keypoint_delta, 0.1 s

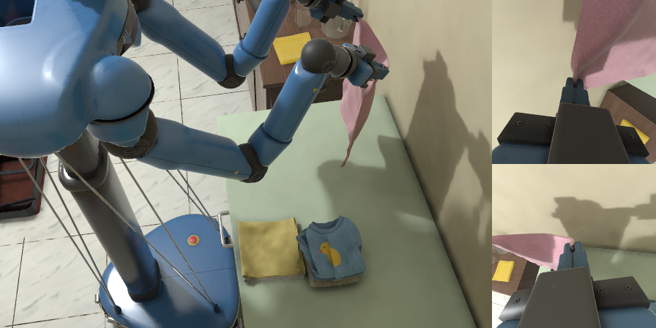R 279 887 901, 72 58 37, 42 5 -91, 6. L 248 885 1112, 83 55 11, -55 83 -7, 4. Base. Camera 2172, -4 81 58, 100 5 0

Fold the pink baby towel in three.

R517508489481502523491503518 L510509501501497501496504500 B500500500
